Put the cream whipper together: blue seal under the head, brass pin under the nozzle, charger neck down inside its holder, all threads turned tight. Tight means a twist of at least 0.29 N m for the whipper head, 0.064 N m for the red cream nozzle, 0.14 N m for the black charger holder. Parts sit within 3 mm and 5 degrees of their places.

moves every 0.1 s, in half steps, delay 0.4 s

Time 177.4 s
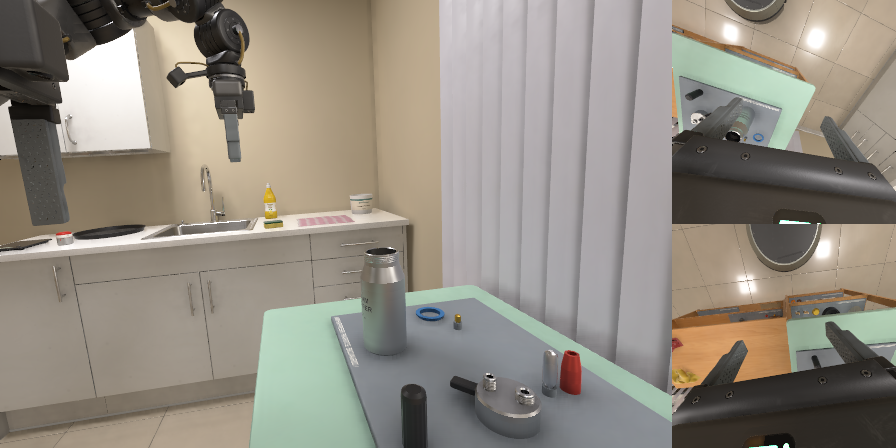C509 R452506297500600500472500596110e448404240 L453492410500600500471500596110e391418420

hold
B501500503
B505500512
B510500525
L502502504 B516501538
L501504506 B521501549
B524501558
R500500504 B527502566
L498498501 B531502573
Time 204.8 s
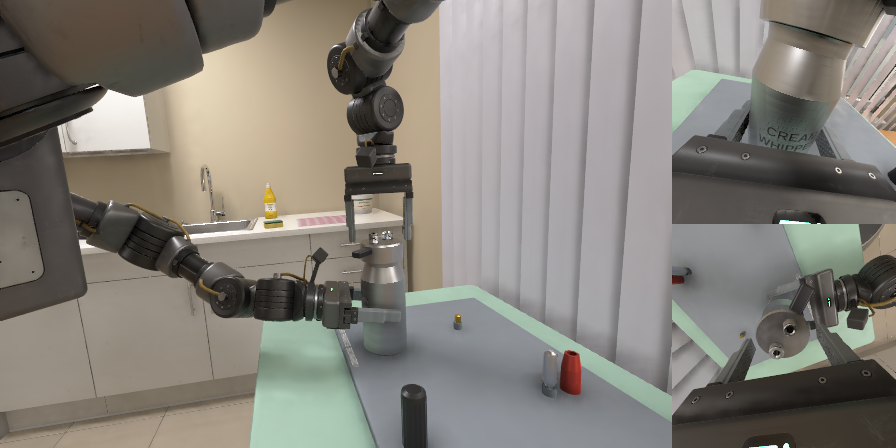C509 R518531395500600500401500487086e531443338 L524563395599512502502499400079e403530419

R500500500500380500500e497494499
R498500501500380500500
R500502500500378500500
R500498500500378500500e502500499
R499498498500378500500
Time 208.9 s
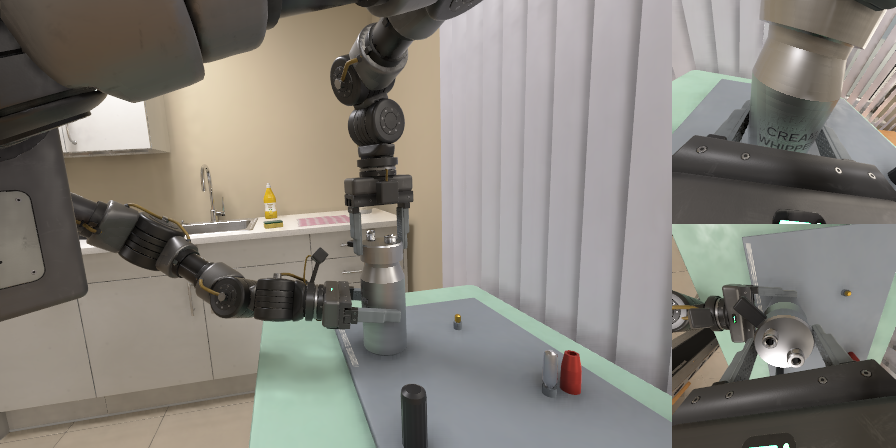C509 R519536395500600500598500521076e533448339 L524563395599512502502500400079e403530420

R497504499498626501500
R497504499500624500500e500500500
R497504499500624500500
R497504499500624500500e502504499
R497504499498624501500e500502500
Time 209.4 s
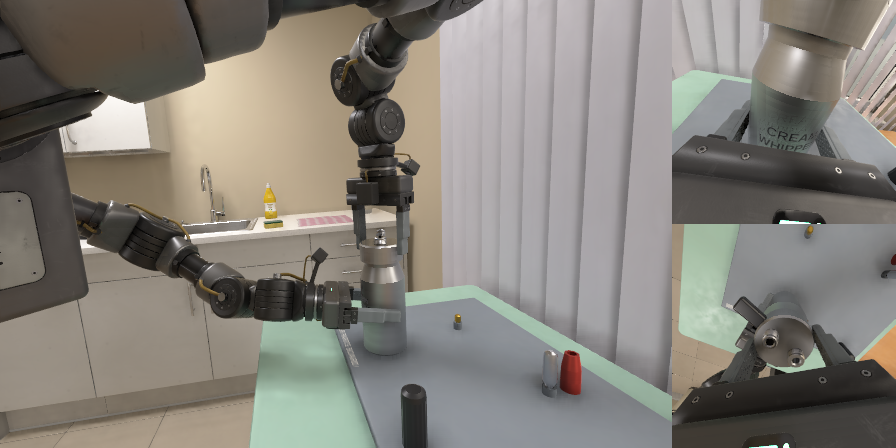C509 R519537395500600500569500427076e533448339 L524563395599512502502500400079e403530420

R497504499499622503500e497498503
R497504499499624503500
R496504502498624501500e503506501
R498504501498626501500e497498503
R498504501498624501500
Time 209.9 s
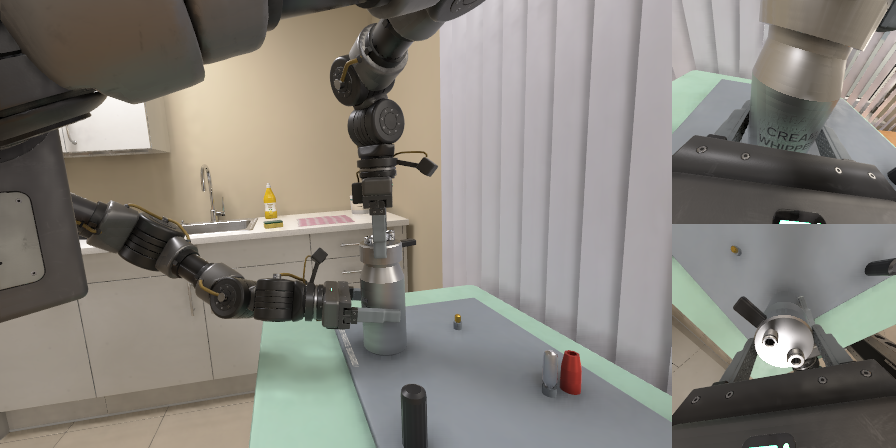C509 R519537395500600500474500403076e533448339 L524563395599512502502499400079e403530420

R496504502501624502500e504508498
R496504502501626502500e500500500
R498504501501624502500
R498504501501612502500e501504502
R499504503501592502500
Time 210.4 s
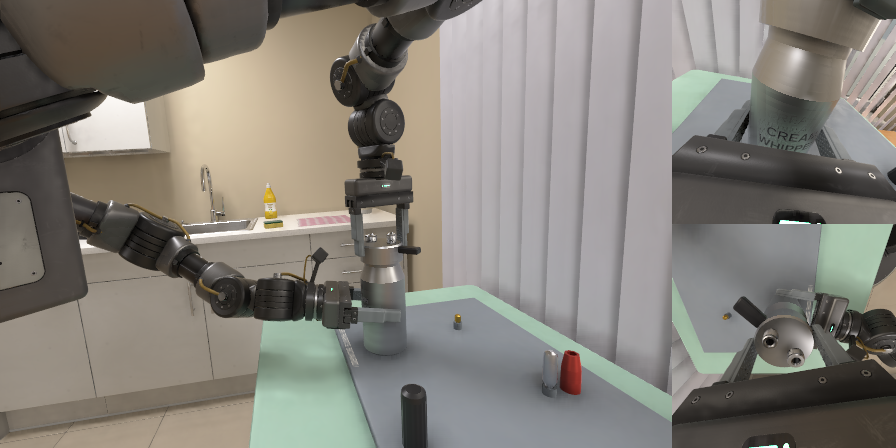C509 R519537395500600500404500471076e533448339 L524563395599512502502499400079e403530420

R499502503501562502500
hold
R498502501501510502500
hold
hold
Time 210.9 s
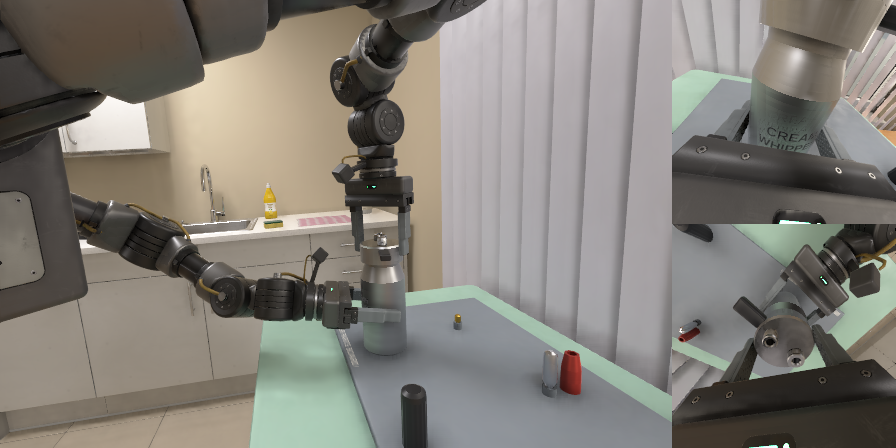C509 R519537395500600500420500560076e534449339 L524563395599512502502499400079e403530420

R500500500500500500500
hold
hold
hold
R500500500500500500510
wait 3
R500498500500498500500
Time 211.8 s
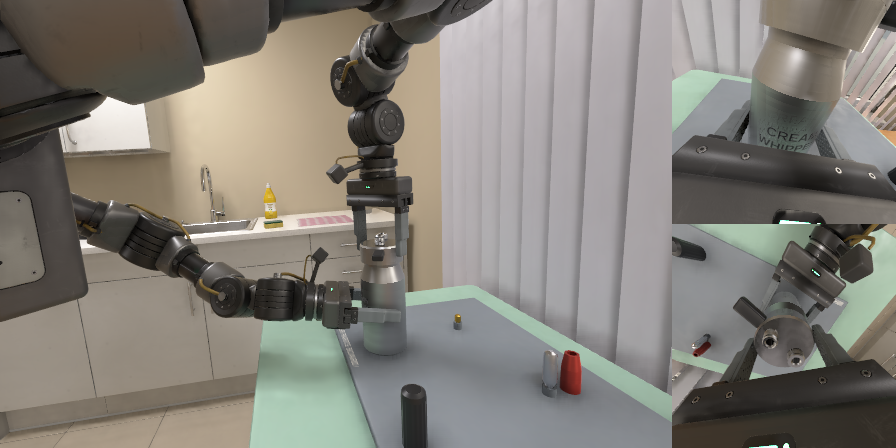C509 R519537395500600500428500570076e534449339 L524563395599513502502499400079e403530420

R498490501500476500500
R498480501501446502500
R498476501501412502500
R500476500500388500500e488470499
R500484500500378500500e487468500
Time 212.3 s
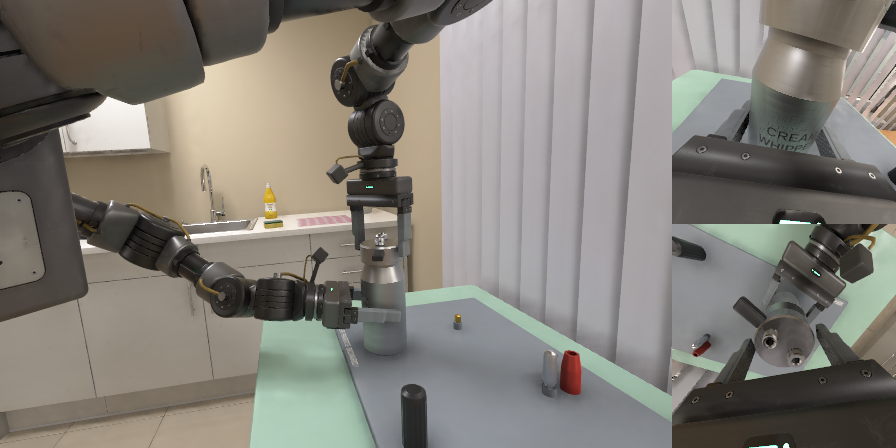C509 R519537395500600500428500569086e534449339 L524563395599513502502499400079e403530420

R500492500500374500500e487474501
R500498500500374500500e490482502
R501500502502374499500
R500500500500372500500
R498500501500372500500
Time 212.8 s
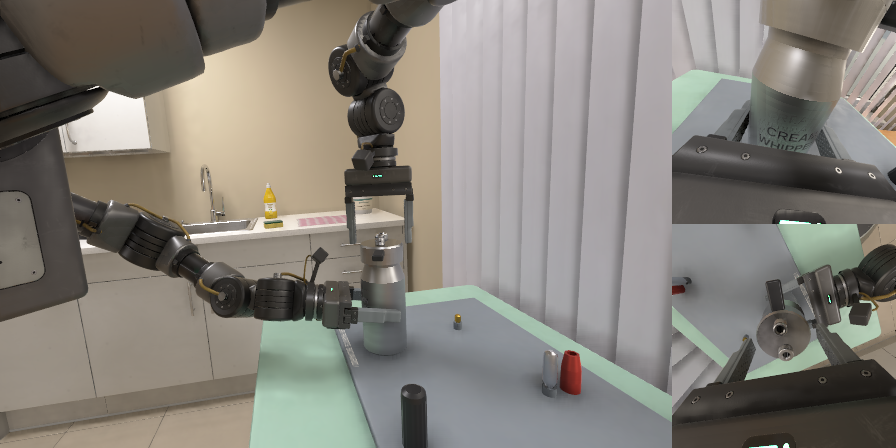C509 R519532395499600500400499495086e532443338 L524563395599512502502499400079e403530420

R500500500500374500500
R498500501503374501500
R500500500502374499500e504504498
R500498500502376499500
R500500500500396500500
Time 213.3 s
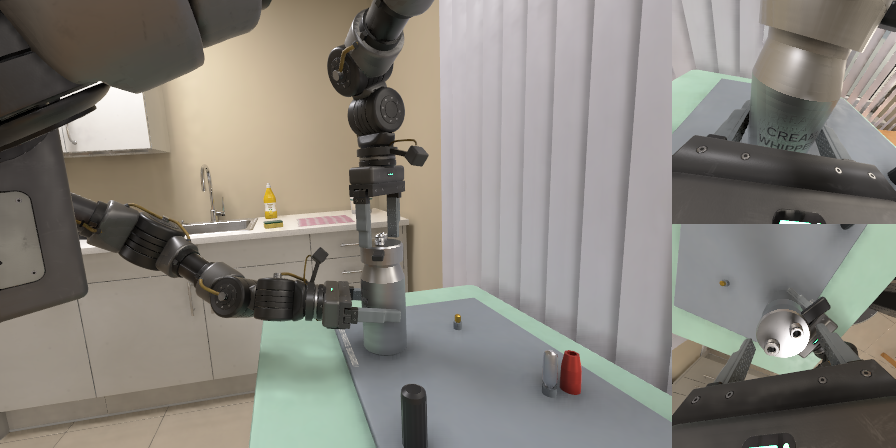C509 R519532395499600500456499410086e530440338 L524563395599512502502499400079e403530420

R500502500500424500500
R498518501500458500500
R500536500500482500460e511530506
R499534498500496500460e511532506
R500518500500500500460
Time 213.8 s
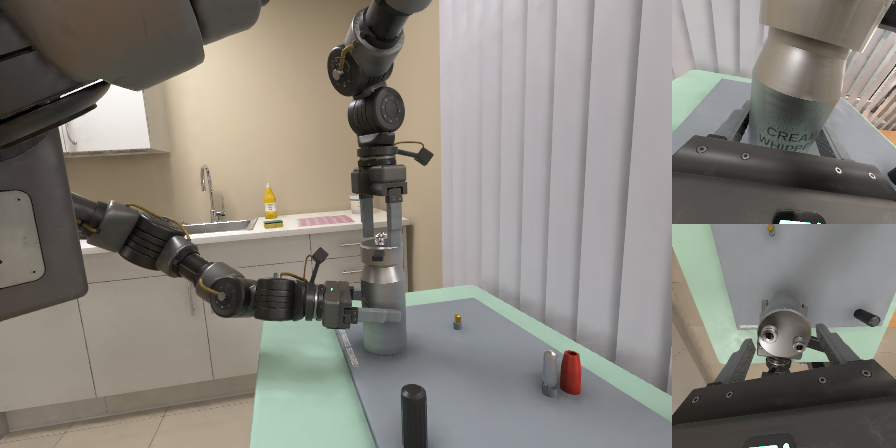C509 R519532395499600500543500410086e530440338 L524563395599512502502499400079e403530420

R500502500500500500460
R498498501500500500490
R498498501500500500490
R498498501500504500490
R498500501500524500500
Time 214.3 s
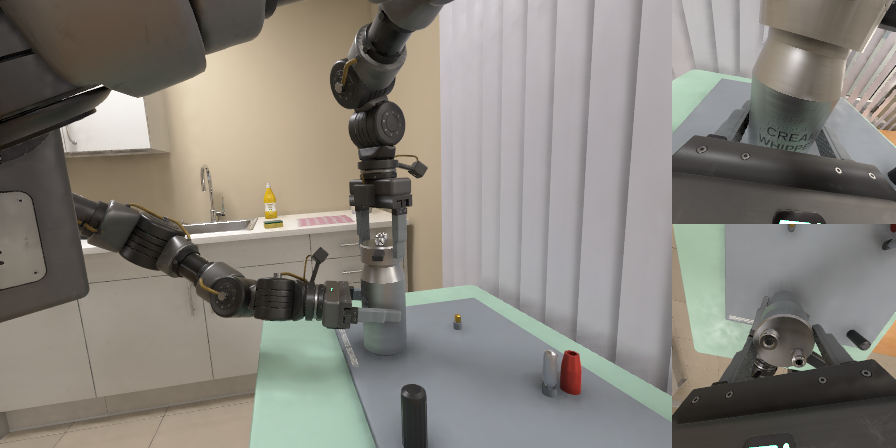C509 R519537395499600500559500420076e531444339 L524563395599513502502499400079e403530420

R498500501500550500500
R500500500500584500500
R500500500500608500500
R500500500500624500500e509516496
R498500501500628500500
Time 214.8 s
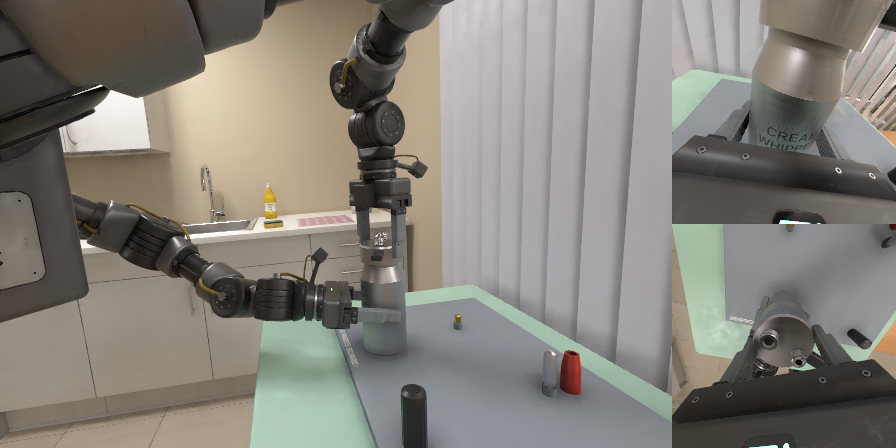C509 R519537395500600500555500417076e531444339 L524563395599512502502499400079e403530420

R498500501498628501500
R498500501498628501500e500500500
R499500498498628501500
R499500498500628500500e500500500
R497500499498628501500e500500500
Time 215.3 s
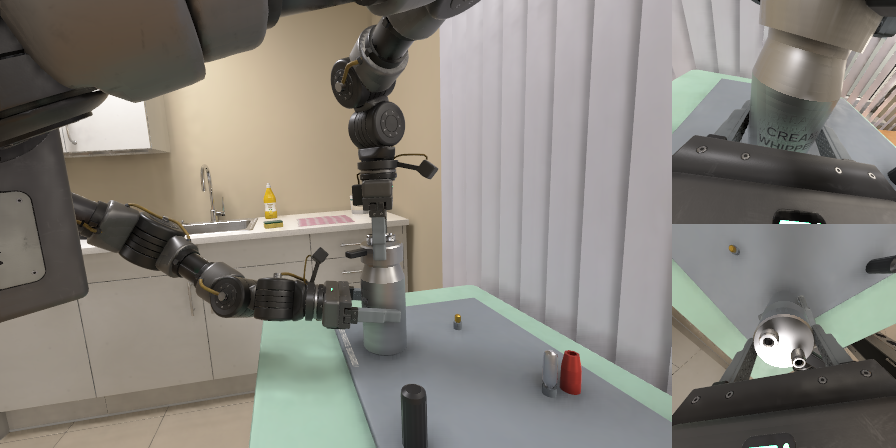C509 R519538395500600500472500404076e533448339 L524563395599512502502500400079e403530420

R498500501499624503500e498494501
R497500499499608503500
R497500499501586502500
R497500499501562502500
R497500499499546503500
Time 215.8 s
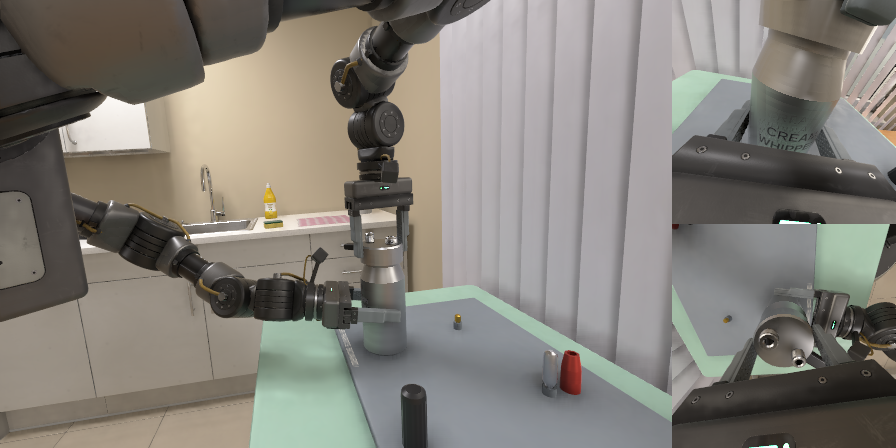C509 R519538395500600500401500488076e533448339 L524563395599512502502499400079e403530420

R497500499499532503500
R497500499501524502500e499498498
R497500499501518502500
R498500501501512502500
R498500501501508502500
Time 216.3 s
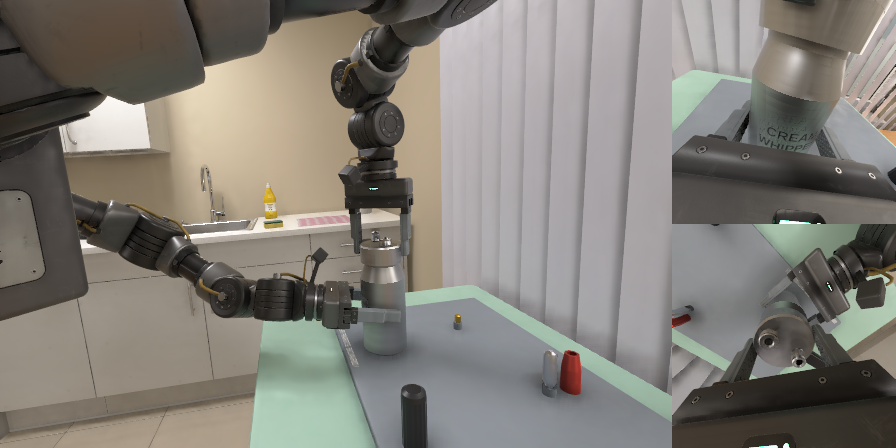C509 R519538395500600500410500544076e534450339 L524563395599512502502500400079e403530420

hold
hold
R498500501501504502510
hold
hold
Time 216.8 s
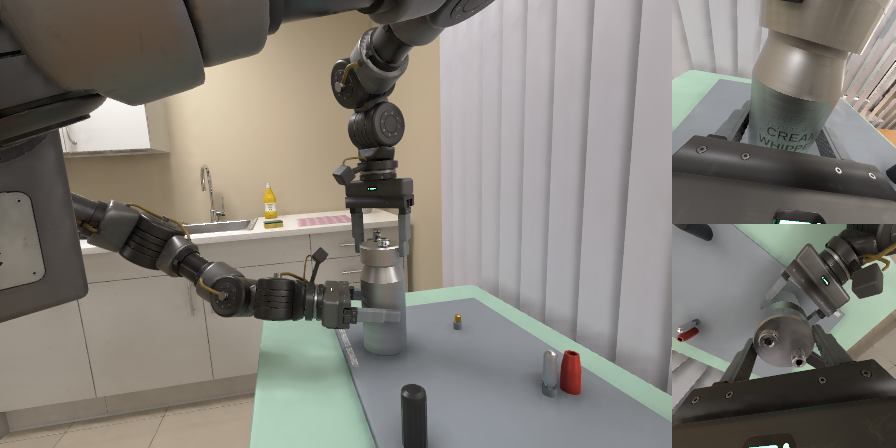C509 R519538395500600500416500554076e534450339 L524563395599512501501499400079e403530420

hold
R500496500
R500482500
R500462500e491470495
R508436503500494500500e484450490
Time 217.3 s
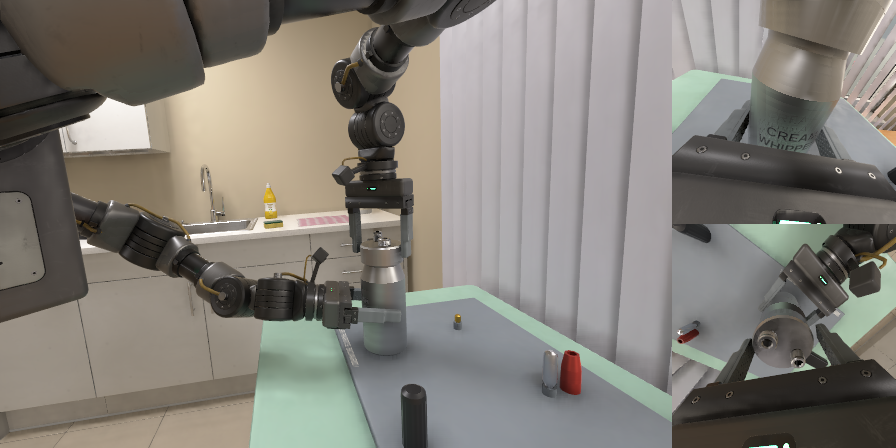C509 R519538395500600500417500556086e534450339 L524563395599512502502499400079e403530420

R520418506500488500487e473430490
R554436517500472500500e475446498
R588472528500456500475e479474516
R611512535500440500500
R614534537500430500481
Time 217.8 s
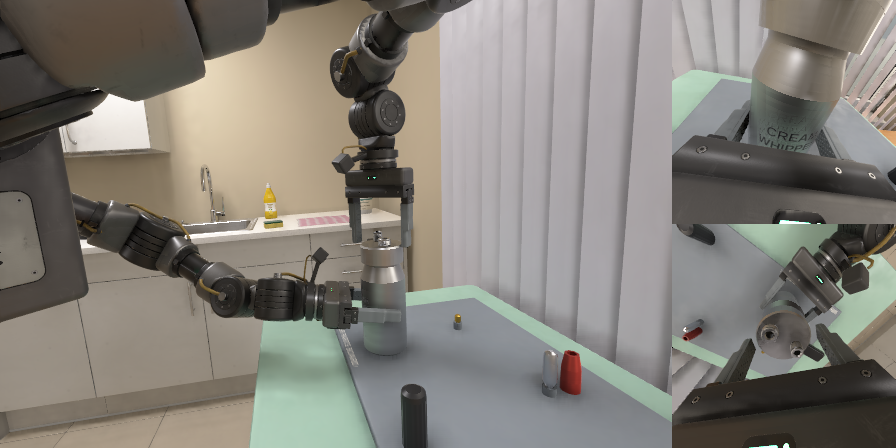C509 R519531395499600500417499555086e533445338 L524563395599512502502499400079e403530420

R603558532501424497500e496550548
R588578528501420497488e503576549
R569598521501418497500e510592540
R553612515502420499492e509598538
R534622511502426499500e510602526
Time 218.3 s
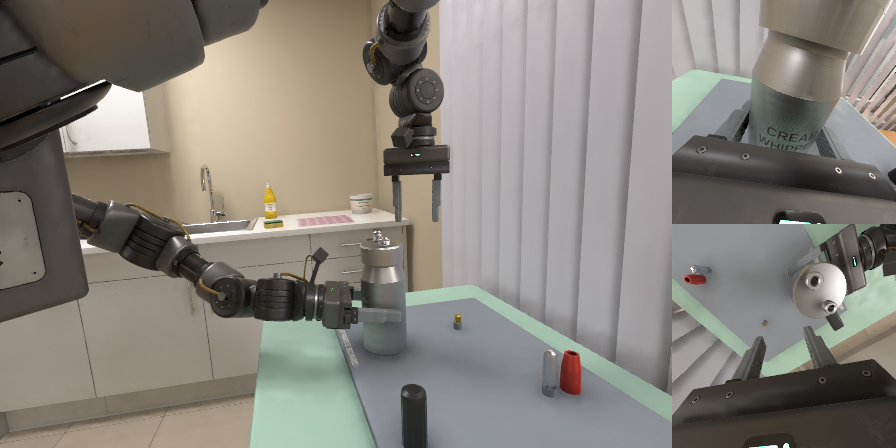C509 R539526401498600500402498520048e528440342 L524563395599513502502500400079e403530420

R521624508502432499500e505602524
R511614506501444497500e502590519
R506600504501458497500e496578515
R503574501501476497500e497560508
R500550500e497542503
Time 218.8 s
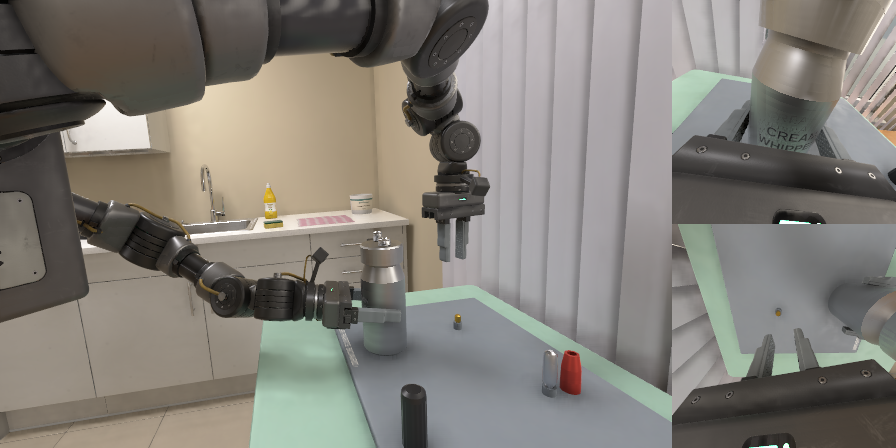C509 R555549406498600500410499456028e529461352 L524563395599513502502499400079e403530420

R498526501500498500500e495520504
hold
hold
hold
hold
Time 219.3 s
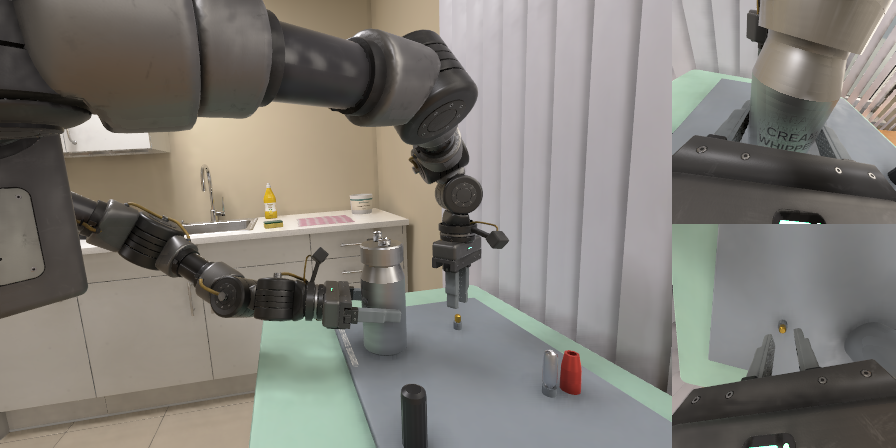C509 R557570407500600500428500431028e528478356 L524563395599513502502500400079e403530419

R503512501
R503526503
R503532501
R500528500501500497500
R502516499
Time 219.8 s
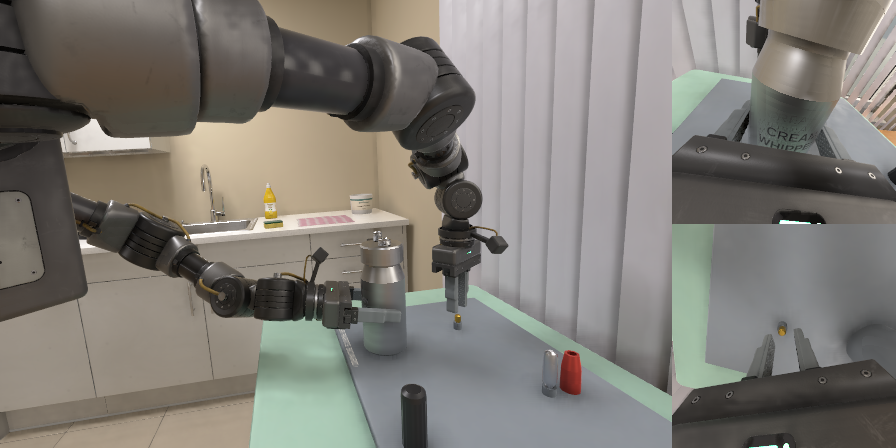C509 R557571407499600500428500431028e528479356 L524563395599513502502500400079e403530420

R500508500
hold
R498500501500500500472
hold
hold
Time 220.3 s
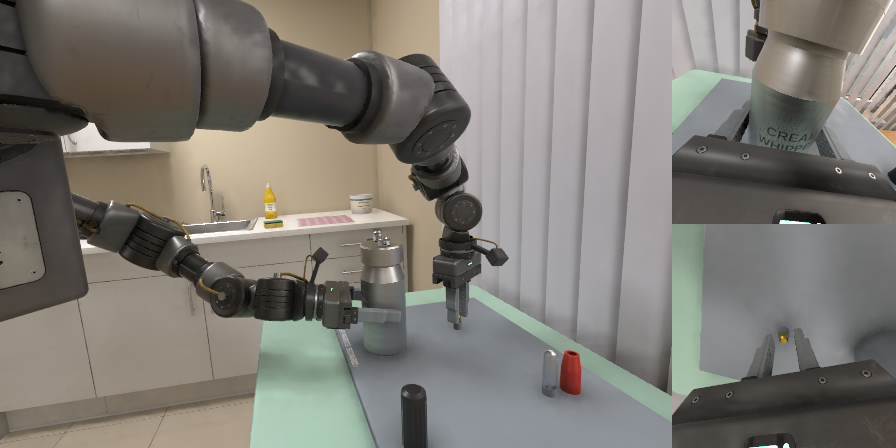C509 R557577407500600500428501431028e527483357 L524563395599513502502500400079e403530420

hold
hold
hold
R500484500
R500466500
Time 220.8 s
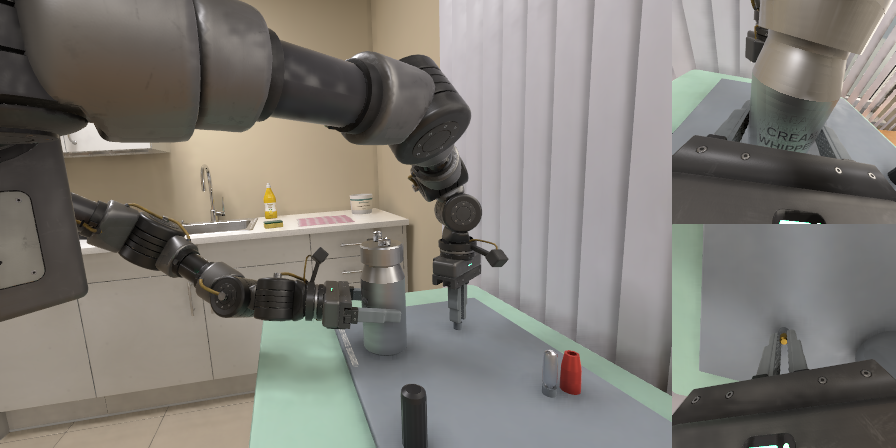C509 R557577407500600500428501431011e527483357 L524563395599513502502500400079e403530420

R500444500500494500500
R496430500500484500500
R486406498498464501500
R474386497498444501500
R456374492498426501500
R440376490499416503500
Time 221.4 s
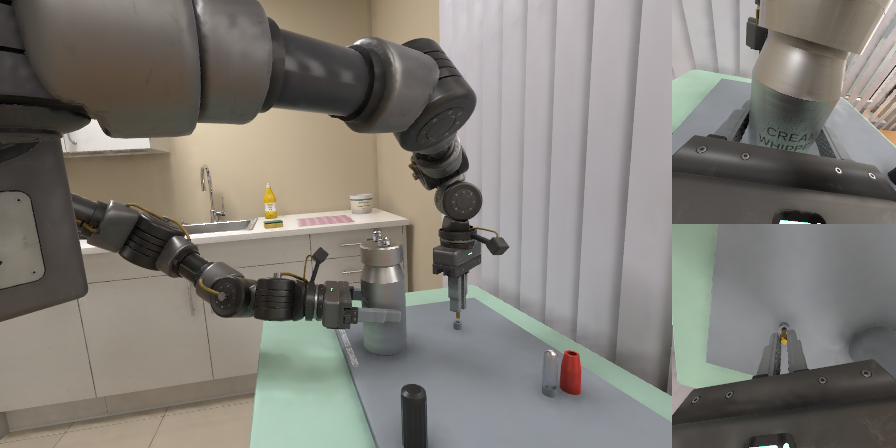C509 R557570407501600501430501429011e528480356 L524563395599513502502500400079e403530420

R423384485499408503500e493390461
R411394484499404503500
R401402482498408501500
R399406483498414501500
R402420484498430501500
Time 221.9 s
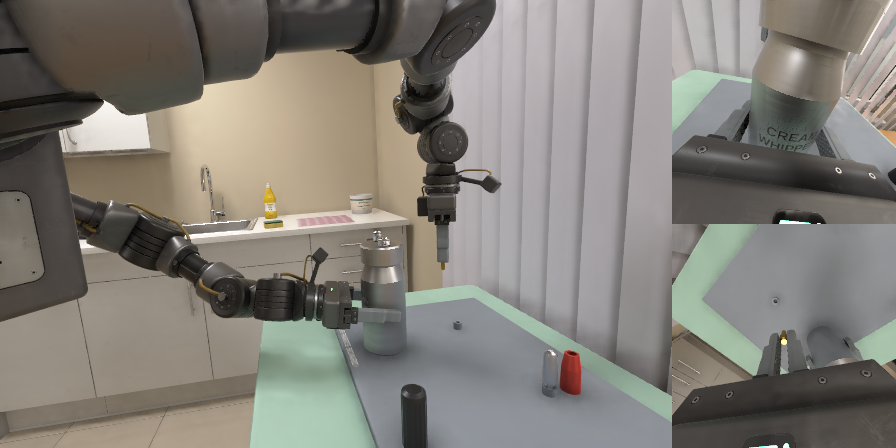C509 R548543406500600501476501403011e530458350 L524563395599512502502499400079e403530420

R407438484499444503500
R432474487498466501500
R462506494
R485518500
R495510503501500502500
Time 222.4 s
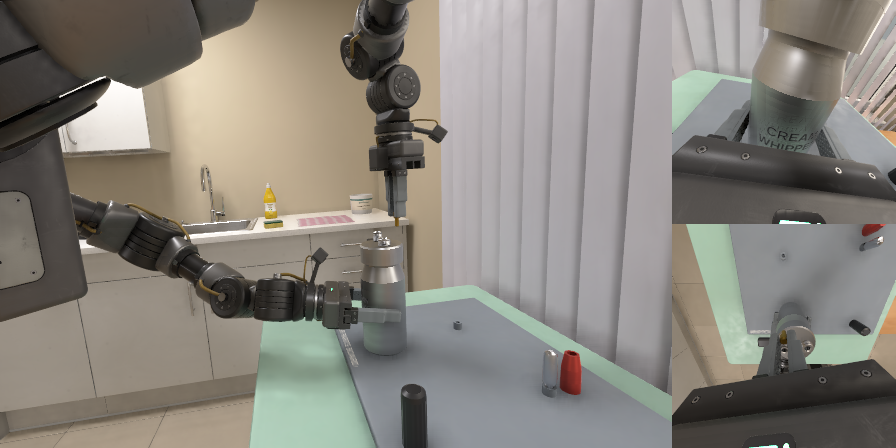C509 R525521401500600500543500410011e526436342 L524563395599512502502499400079e403530419

hold
hold
hold
R500502500
R499506498
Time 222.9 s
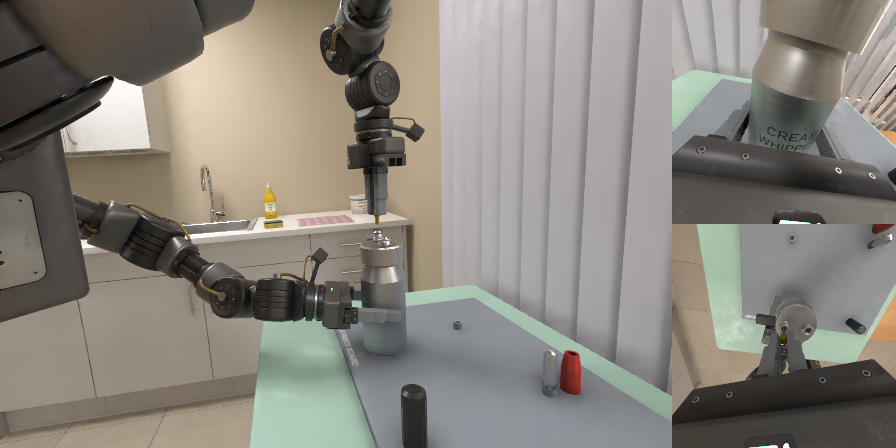C509 R518520400500600500552500415011e525434341 L524563395599512502502499400079e403530420

R499510498
R499510498
R500510500
R500510500
R500510500
